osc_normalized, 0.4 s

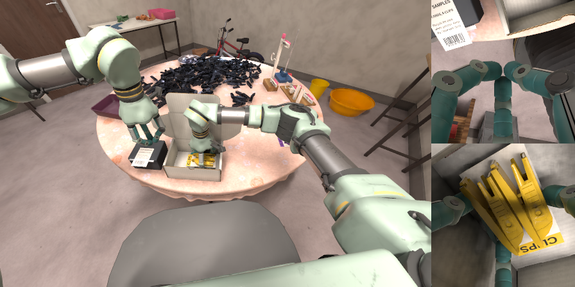R 512 -15 41, 7 -1 -100, -33 94 -3, 66, tips 0 -37 146, 42 24 146, -32 19 146. L 458 141 227, 0 0 -100, 0 -100 0, 4, tips 0 10 147, 8 -5 146, -9 -5 146. Base. Head -8 48. Camera 104 -10 578, 66 -9 -75, -14 -99 0

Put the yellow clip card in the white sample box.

[0.000, 0.000, 0.000, 0.000, 0.000, 0.000, -0.02, -0.006, -0.039, 0.003, 0.084, 0.039, 0.012, -0.054, 0.009, 0.007, 0.000, 0.000, 0.000, 0.000, 0.000, 0.000, 0.95, 0.000, 0.000, 0.000, 0.000, 0.000, 0.000, 0.000, 0.000, 0.000, 0.000, 0.000, 0.000, 0.000, 0.000]
